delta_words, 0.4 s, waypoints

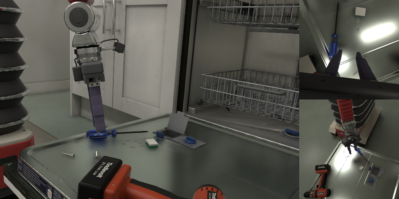R -119 251 711, 17 98 -5, 29 -10 -95, 43. Camera 550, 1 24 97, 100 -6 0

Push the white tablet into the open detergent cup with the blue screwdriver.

R left 15 down 3 away 47 tipaway 7 tipright 5
